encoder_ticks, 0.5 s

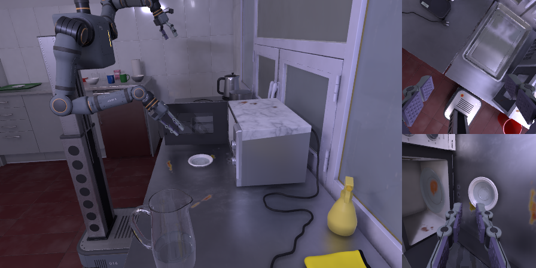R joints -21 10 121 1 -60 98, 465 -260 201, 65 -7 -76, -76 0 -65, 22. L joints 19 124 130 106 -70 -106, 423 344 580, 41 15 -90, 57 -81 12, 106. Torso joints 910. Camera 570 -1329 597, 0 93 -37, 100 -2 -6
1812,2165,3424,2061,1369,3166,22,2263,3459,3531,3258,1255,842,106,910

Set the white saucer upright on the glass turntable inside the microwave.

1801,2057,3439,2048,1405,3085,19,2263,3457,3530,3257,1255,842,106,910
